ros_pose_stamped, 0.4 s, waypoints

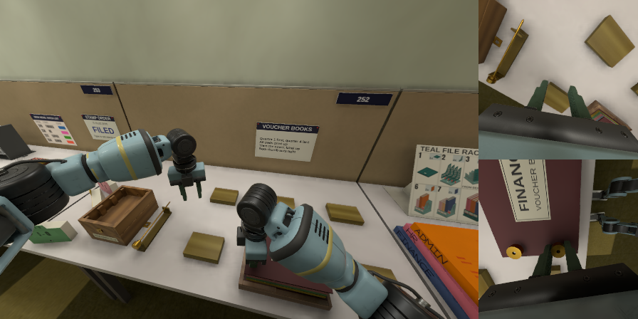R 448 31 868, 0 0 -100, -98 -18 0, 24. L 581 272 930, 0 -1 -100, 45 -89 1, 40. Base. Head 12 31. Camera 201 19 1335, 84 18 -52, 21 -98 0
right_pose: {position: {x: 0.4477, y: 0.0314, z: 0.8678}, orientation: {x: 0.767, y: -0.642, z: 0.001, w: 0.000}}
right_gripper: {position: 0.0242}
left_pose: {position: {x: 0.5813, y: 0.2724, z: 0.9295}, orientation: {x: 0.973, y: 0.230, z: 0.001, w: 0.003}}
left_gripper: {position: 0.0404}
base: {forward: 0.0000, left: 0.0000, turn_left: 0.000}
head: {pan: 0.210, tilt: 0.542}

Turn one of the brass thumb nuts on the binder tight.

right_pose: {position: {x: 0.4489, y: 0.0306, z: 0.8648}, orientation: {x: 0.775, y: -0.632, z: 0.000, w: -0.001}}
right_gripper: {position: 0.0342}
left_pose: {position: {x: 0.5816, y: 0.2722, z: 0.9290}, orientation: {x: 0.973, y: 0.230, z: 0.000, w: 0.003}}
head: {pan: 0.212, tilt: 0.539}
